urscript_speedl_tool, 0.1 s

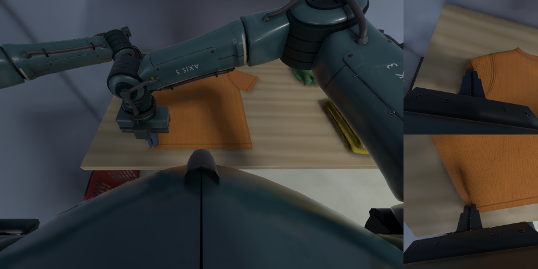R -139 382 243, -5 100 0, 100 5 1, 4. L -213 367 550, 1 78 62, 100 0 -1, 4. Base. Head 0 55. Camera 1180, 0 82 57, 100 0 0

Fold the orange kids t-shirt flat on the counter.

speedl(in_tool([-0.002, 0.005, -0.032, 0.21, 0.03, -0.01]), a=5) # right
rq_move(255) # right
speedl(in_tool([0.050, 0.043, -0.062, 0.00, 0.10, 0.00]), a=5) # left
rq_move(244) # left
set_base([0.000, 0.000, 0.00])
set_head([0.00, 0.00])
